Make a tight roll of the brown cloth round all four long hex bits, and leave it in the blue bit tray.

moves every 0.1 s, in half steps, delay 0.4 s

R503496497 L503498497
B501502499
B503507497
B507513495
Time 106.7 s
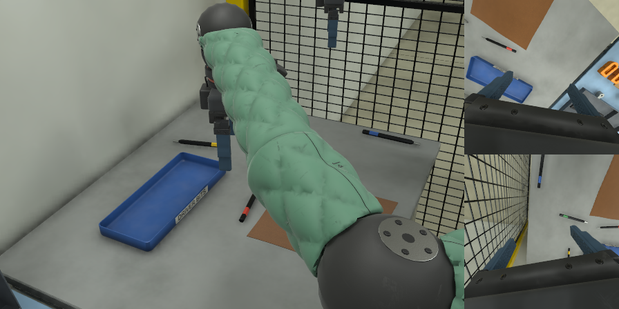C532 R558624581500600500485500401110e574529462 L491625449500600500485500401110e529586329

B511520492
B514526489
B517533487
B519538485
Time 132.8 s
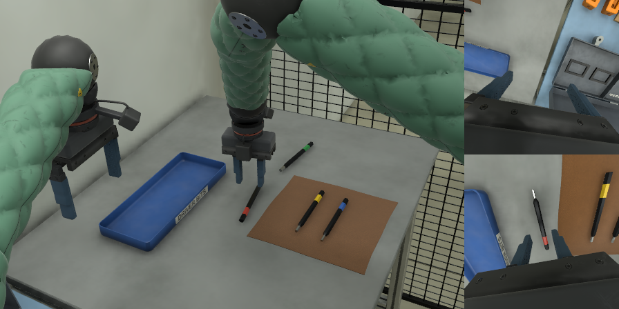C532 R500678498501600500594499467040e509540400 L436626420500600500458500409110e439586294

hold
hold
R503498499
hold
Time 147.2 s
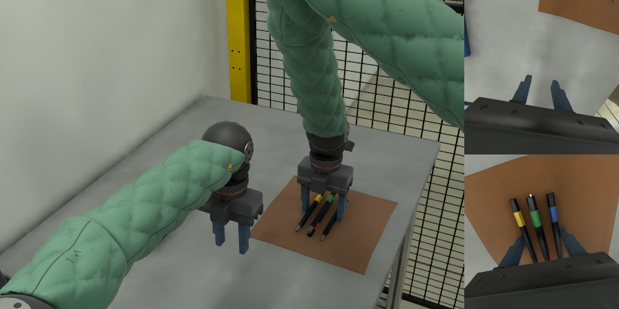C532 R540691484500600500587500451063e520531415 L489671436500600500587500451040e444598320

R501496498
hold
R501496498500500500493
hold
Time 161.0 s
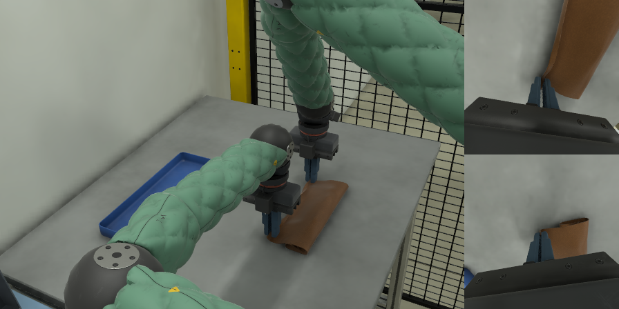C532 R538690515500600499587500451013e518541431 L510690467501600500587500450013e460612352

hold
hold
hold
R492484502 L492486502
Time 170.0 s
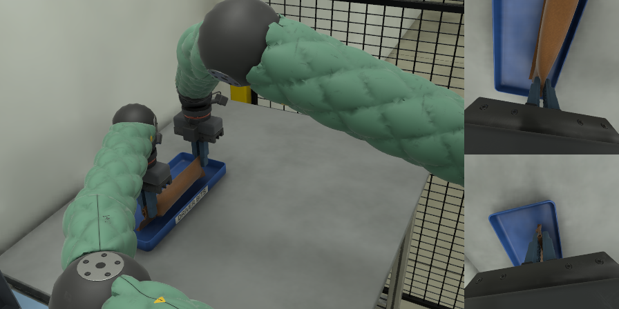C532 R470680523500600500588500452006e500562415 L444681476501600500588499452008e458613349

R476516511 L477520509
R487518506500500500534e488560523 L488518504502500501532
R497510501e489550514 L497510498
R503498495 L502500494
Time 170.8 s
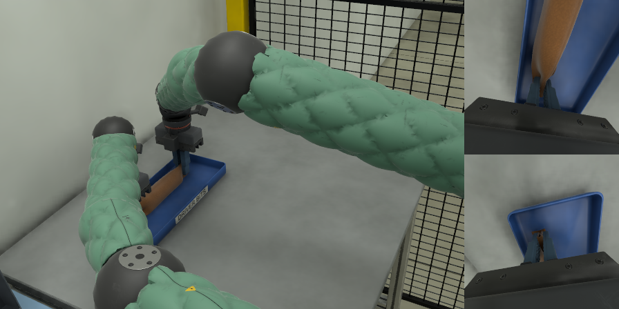C532 R458690530500600500588500452019e497576422 L432690482501600500588499452019e466620359

hold
L502496497
hold
hold
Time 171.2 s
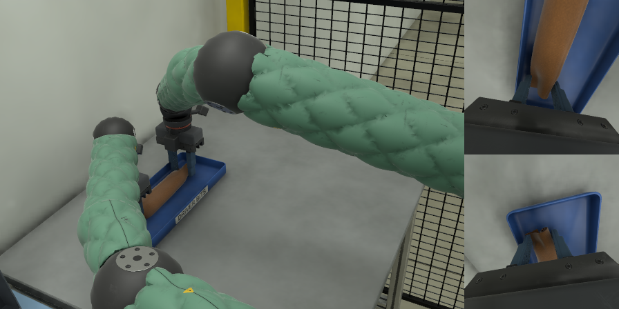C532 R458690530500600500588500452040e497575422 L432690482501600500588500452039e466620359

R502472497 L502474497
R501448498 L502450497
R502430497 L502430497
R505424496 L505424496
R515422495 L517422496
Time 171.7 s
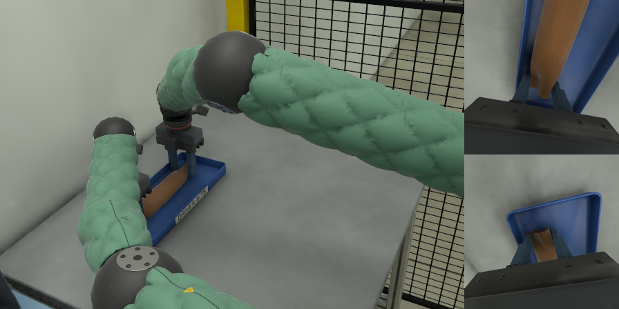C532 R458689530500600500588500452040e497575422 L432690482501600500588500452039e466620359

R530428498e511478505 L532426494
R552436497e516470505 L554436494
R567440495 L565442494
R564450493 L564452493
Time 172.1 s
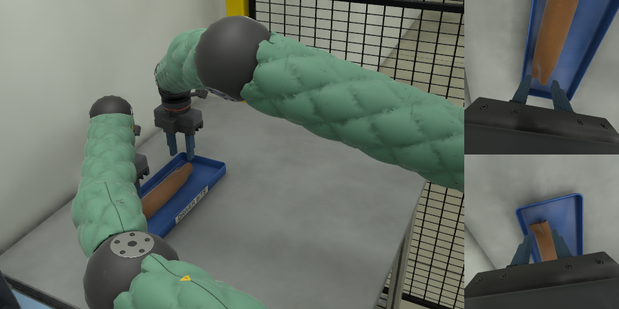C532 R459675530500600500588500452040e498569419 L432676482500600501588500452039e465613358

R549462494 L549460494
R529478495 L531478496
L511494498
hold
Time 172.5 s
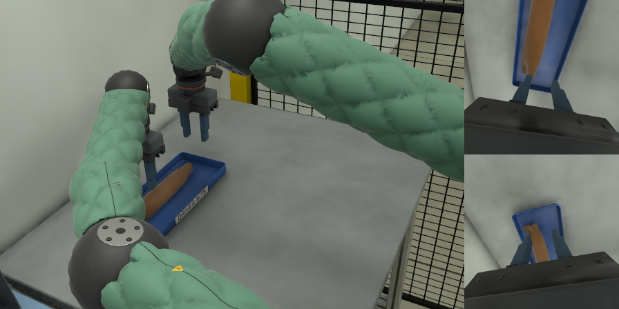C532 R471662529500600500588500452040e503556415 L445662481500600501588500452039e463604354

hold
R502494497
hold
hold
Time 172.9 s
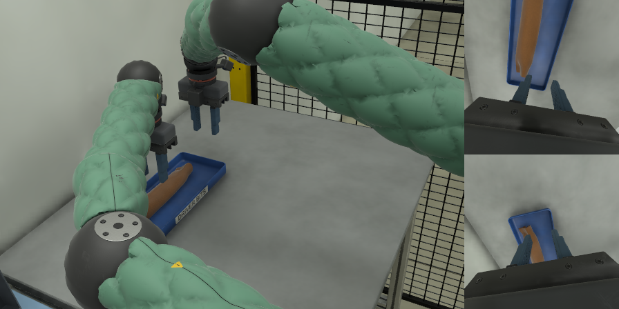C532 R475660529500600500588500452040e504554414 L448660481500600500588500452039e463602354

hold
hold
hold
hold
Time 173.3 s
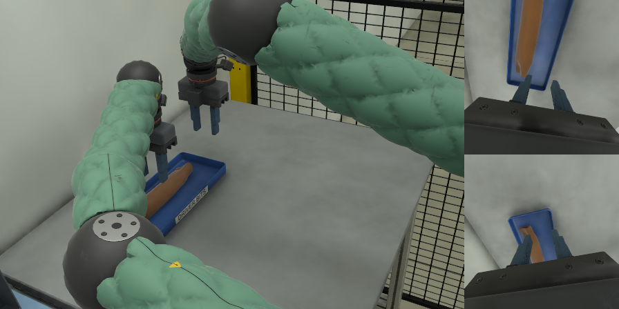C532 R475660529500600500588500452040e504554414 L449660481500600500588500452039e463602354

hold
hold
hold
hold
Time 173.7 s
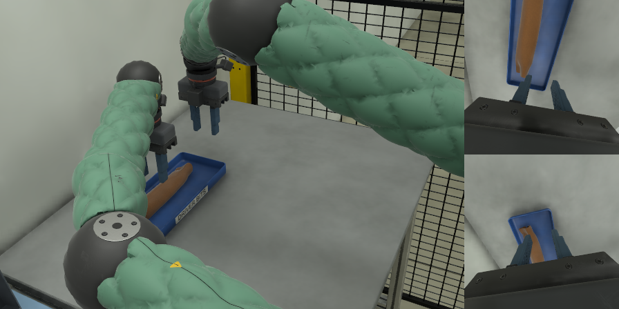C532 R475660529500600500588500452040e504554414 L449660481501600500588500452039e463602354

hold
L502496497
hold
hold
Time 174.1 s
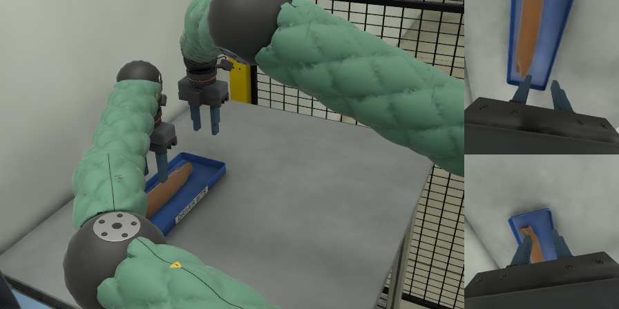C532 R475660529500600500588500452040e504554414 L449660481501600500588500452039e463602354

done
